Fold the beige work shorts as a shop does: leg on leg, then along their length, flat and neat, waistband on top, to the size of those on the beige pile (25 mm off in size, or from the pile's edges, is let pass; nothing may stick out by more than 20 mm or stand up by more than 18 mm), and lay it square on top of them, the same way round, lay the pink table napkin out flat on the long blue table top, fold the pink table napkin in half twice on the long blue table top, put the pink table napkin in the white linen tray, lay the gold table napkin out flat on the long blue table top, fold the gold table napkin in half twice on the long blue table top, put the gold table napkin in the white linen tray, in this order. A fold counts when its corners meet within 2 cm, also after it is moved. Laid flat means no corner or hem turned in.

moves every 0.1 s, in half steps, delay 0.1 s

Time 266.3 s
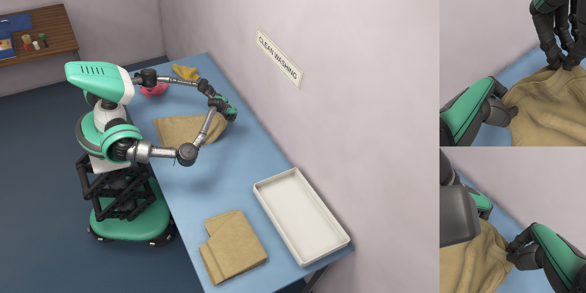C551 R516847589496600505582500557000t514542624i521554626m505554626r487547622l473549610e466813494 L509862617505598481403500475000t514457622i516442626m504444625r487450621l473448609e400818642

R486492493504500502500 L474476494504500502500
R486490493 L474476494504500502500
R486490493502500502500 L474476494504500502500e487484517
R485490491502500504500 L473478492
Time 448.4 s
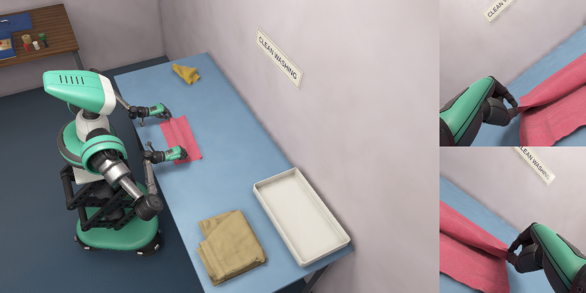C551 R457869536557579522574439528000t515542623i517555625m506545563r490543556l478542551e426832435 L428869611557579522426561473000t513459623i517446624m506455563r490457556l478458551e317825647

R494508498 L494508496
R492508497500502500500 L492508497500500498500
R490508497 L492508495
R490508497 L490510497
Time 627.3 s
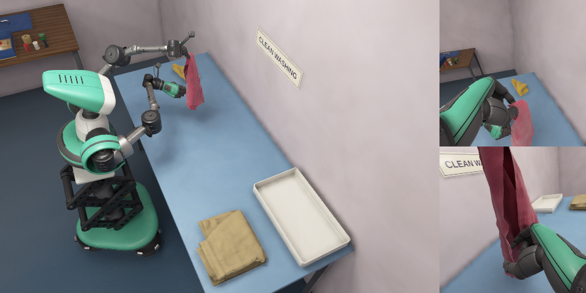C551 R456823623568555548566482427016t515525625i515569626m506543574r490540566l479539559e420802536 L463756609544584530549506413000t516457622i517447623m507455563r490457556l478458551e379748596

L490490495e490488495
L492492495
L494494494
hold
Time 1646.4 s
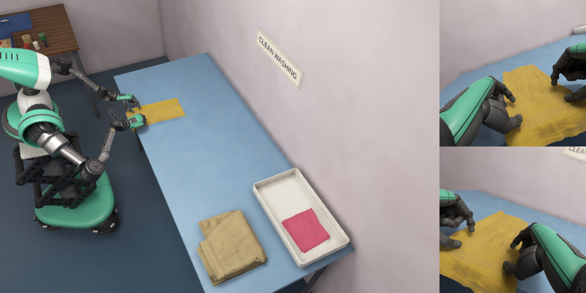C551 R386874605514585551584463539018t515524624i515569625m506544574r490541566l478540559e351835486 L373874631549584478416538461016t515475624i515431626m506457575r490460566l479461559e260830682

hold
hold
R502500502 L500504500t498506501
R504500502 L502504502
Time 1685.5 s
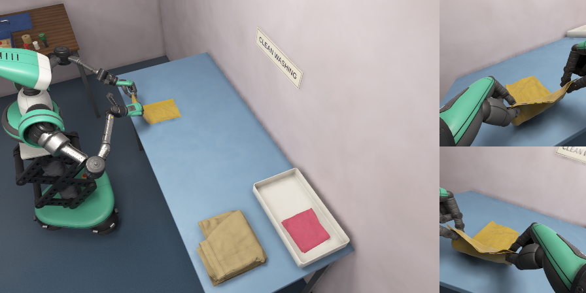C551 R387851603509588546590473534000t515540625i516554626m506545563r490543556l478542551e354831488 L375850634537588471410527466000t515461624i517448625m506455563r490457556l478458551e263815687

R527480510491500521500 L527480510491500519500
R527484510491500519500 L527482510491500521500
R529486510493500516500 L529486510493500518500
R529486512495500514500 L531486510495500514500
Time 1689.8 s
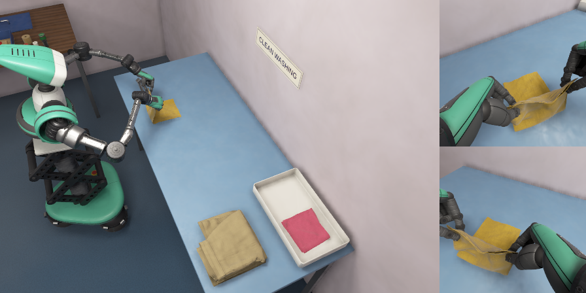C551 R409847611474590534593514535000t515540625i516554626m506545563r490543556l478542551e378825507 L397847642502591458407486465000t515461624i517448625m506455563r490457556l478458551e295808690

R467500486 L467500486 B517500500
R467500486 L467500486 B517500500
R467498486 L467500486 B518499500
R469498486e497494480 L469500486 B518499500
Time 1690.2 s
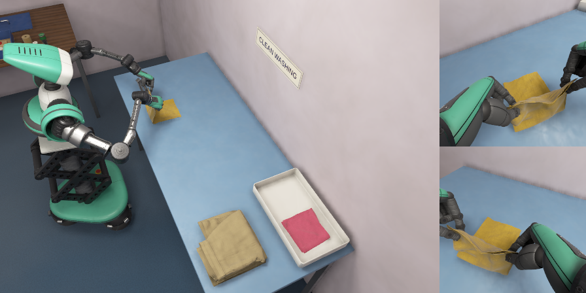C551 R409847611474590534593514535000t515540625i516554626m506545563r490543556l478542551e383826506 L396847642502591458407486465000t515461624i517448625m506455563r490457556l478458551e297808695

R471500486 L471498486 B517500500
R471500486 L471498488 B516500500
R469498488 L471498486 B516500501
R471498488 L471498486 B515499501
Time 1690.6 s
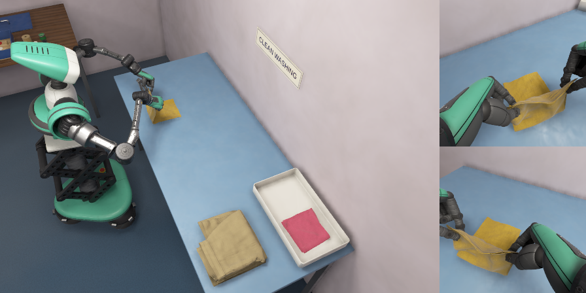C551 R409847611474590534593514535000t515540625i516554626m506545563r490543556l478542551e388825505 L397847642502591458407486465000t515461624i517448625m506455563r490457556l478458551e299808699

R473500488 L473500488 B514499500
R475500488 L475500488e484492505 B514500499
R475500488 L477498489 B513500500
R477500491 L479498491 B512500500
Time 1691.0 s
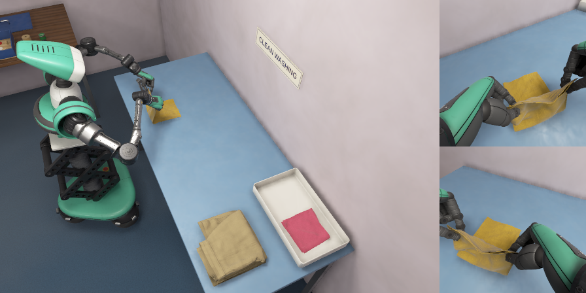C551 R409847611474590534593514535000t515540625i516554626m506545563r490543556l478542551e393825504 L397847642502591458407486465000t515461624i517448625m506455563r490457556l478458551e302808702

R480500493 L479500491 B511500500
R483498491 L481498491 B510500500
R486498493 L484500493 B508499500
R486498493 L486500495 B507499500
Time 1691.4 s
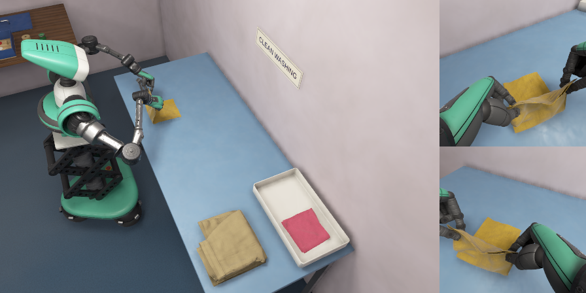C551 R409847611473590533593514535000t515540625i516554626m506545563r490543556l478542551e396825504 L397847642502591458407486465000t515461624i517448625m506455563r490457556l478458551e304807705

R488498493 L488498495 B506500500
R492500497 L492498497 B505500500
R494500498 L494500498 B503500500
L496500498 B502500500
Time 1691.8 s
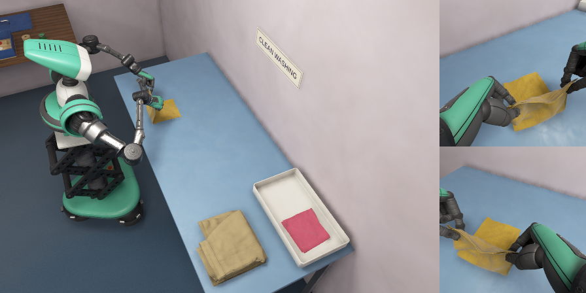C551 R410847611473590533593514535000t515540625i516554626m506545563r490543556l478542551e398825504 L397847642502591458407486465000t515461624i517448625m506455563r490457556l478458551e305807706

hold
hold
hold
hold
R502500502500500502500 L502500502500500502500
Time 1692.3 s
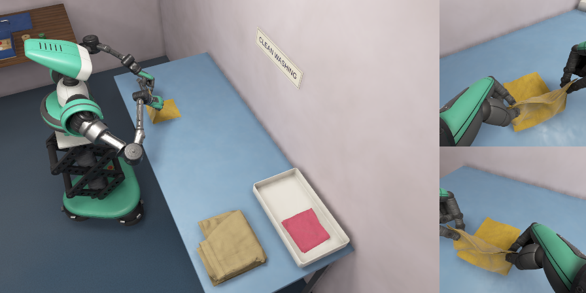C551 R410847611473590533593514535000t515540625i516554626m506545563r490543556l478542551e399825504 L397847642502591458407486465000t515461624i517448625m506455563r490457556l478458551e305807706

R506502504498500504500 L506502504498500502500
R512506505498500504500 L512506505498500504500
R516508507498500506500 L517508509496500506500
R521510509497500508500 L519510511497500508500
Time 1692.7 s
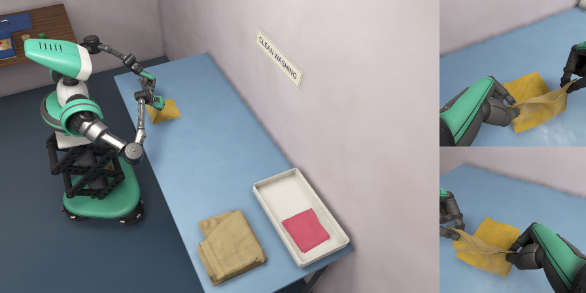C551 R411848612471590533592517535000t515540625i516554626m506545563r490543556l478542551e399826505 L399848643500590457408483465000t515461624i517448625m506455563r490457556l478458551e306808706

R523510509497500510500 L521510511497500510500
R523512509497500510500 L523512511497500510500
R525512508497500510500 L523512511497500510500
R525512508495500510500 L523514513497498510500
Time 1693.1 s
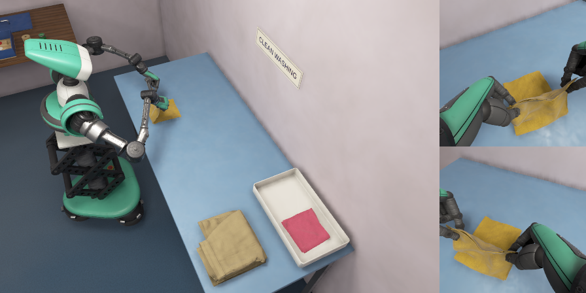C551 R416850614464588530591524535000t515540625i516554626m506545563r490543556l478542551e400826508 L403850645493589454409476466000t515461624i517448625m506455563r490457556l478458551e310808705

R523514511495500510500 L521514511495498510500
R523514511497500510500 L521516511495500510500
R523516509497500510500 L521516511495500512500
R523516509495500512500 L523516511495500512500
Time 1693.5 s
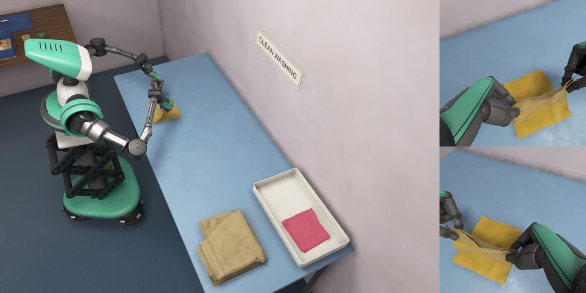C551 R421853616457586528588533534000t515540625i516554626m506545563r490543556l478542551e401827513 L407853647486586451412467467000t515461624i517448625m506455563r490457556l478458551e315810703

R521518509493500512500 L521518509495500512500
R520518507493500514500 L521518509495500514500
R520518507495500514500 L521518509495500514500
R520518507495502514500 L520518507495500514500
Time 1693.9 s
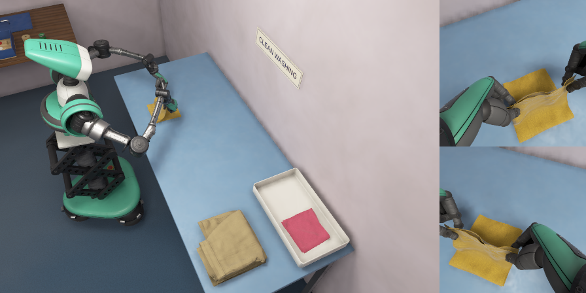C551 R425857617449583524584543532000t515540625i516554626m506545563r490543556l478542551e403828518 L412857649478582448416457468000t515462624i517448625m506455563r490457556l478458551e321811700

R519520509495500514500 L518520507495498514500
R519520509495500514500 L518522507495498514500
R518520507495500514500 L518522507495500514500
R518520507495500512500 L518520507497500512500
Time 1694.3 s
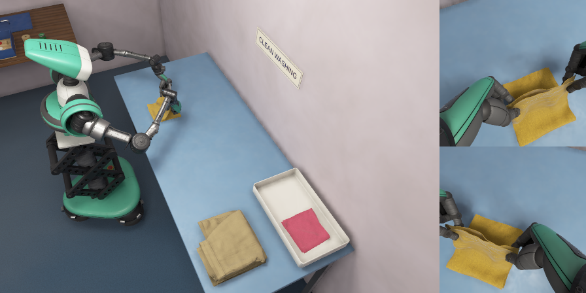C551 R428860618441578521580552531000t515540625i516554626m506545563r490543556l478542551e404828524 L415860650471578445420448469000t515462624i517448625m506455563r490457556l478458551e328813697

R516520507495500510500 L516520505497500510500
R516520507497500508500 L516522507497500508500e527500482
R516522507496500506500 L516522507497500508500
R516524505497502508500 L516520507499500508500
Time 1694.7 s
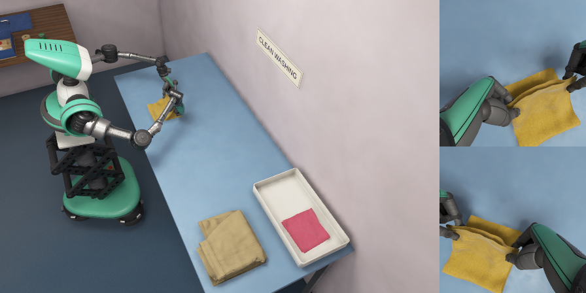C551 R432865620435573518575560529000t515540625i516554626m506545563r490543556l478542551e404828530 L418865652464573442425441471000t515462624i517448625m506455563r490457556l478458551e334814692

R514522505497502508500 L514522505497500508500
R514520505497500508500 L514520505497500508500
R510516505498500506500 L512518503498500506500
R508512503498500504500 L508512501498500504500
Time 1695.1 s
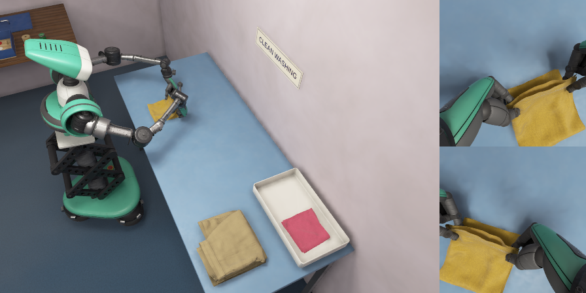C551 R435870621430569517571565527000t515540625i516554626m506545563r490543556l478542551e404829535 L422870653459569441429435473000t515462624i517448625m506455563r490457556l478458551e339815688

R506508500498500502500 L504510502498500504500
R504504500
hold
hold
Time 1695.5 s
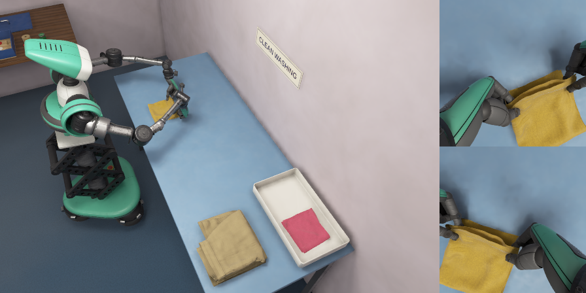C551 R436871621429568516570567526000t515540625i516554626m506545563r490543556l478542551e404829538 L423872653457568440431433474000t515462624i517448625m506455563r490457556l478458551e342816685

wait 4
R500500502 L500500502
R502502502500500502500 L502502502
R502502504
R502502504 L502502502
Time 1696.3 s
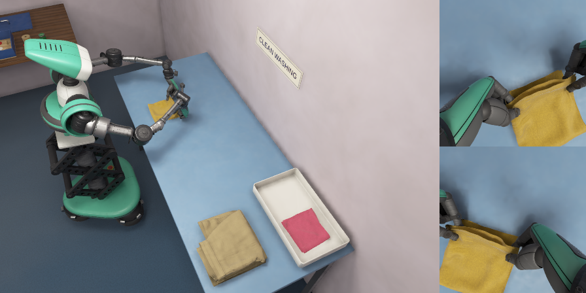C551 R437872622428568516569567526000t515540625i516554626m506545563r490543556l478542551e404829538 L423872654457568440430433474000t515462624i517448625m506455563r490457556l478458551e342816685

R502502502
R502502502 L500502502
R502500502
hold
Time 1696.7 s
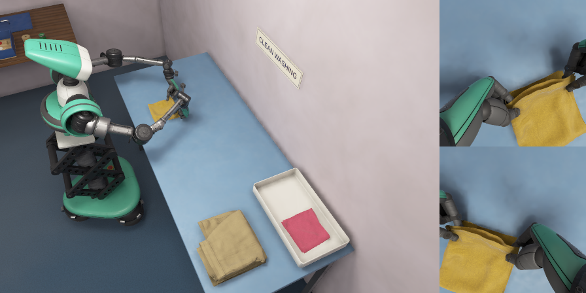C551 R437872622428568516569567526000t515540625i516554626m506545563r490543556l478542551e404828539 L424872654457568440430433474000t515462624i517448625m506455563r490457556l478458551e342816685

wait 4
L502500500
Rt504536481i507464480 Lt504467483i507532482
R502500500t503525488i505475488m500499503r500499502l501499502 L502498500t502476490i504522489m500500502r500502502l501501502
R504500500t501509496i502491496m500500506r500498506l501499503 L502498502t501492497i501505497m500502507r500502504l501501503
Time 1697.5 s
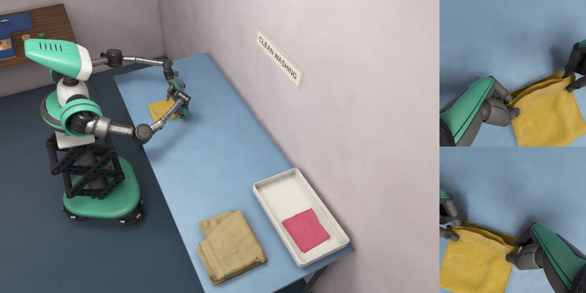C551 R437872622428568516569567526000t515540625i516554626m506545563r490543556l478542551e404828540 L424872654457568440430433474000t515462624i517448625m506455563r490457556l478458551e342816684

R504498502t500495499i499506500m500499510r500497509l501498507 L504500502t500504500i499493500m500501507r500502509l500501505
R504498502t500499499i500501499m500499508l501498506 L504500502502500500500t499502500i499495500m500501508l500501504
Rt500492500i499507499r500499505l500499504 Lt500508500i499491500m500500505r500501505
R502500500t499496501i499504500m500500502l500500502 L502498500t500505500i499494500m500501504r500500502l500500502
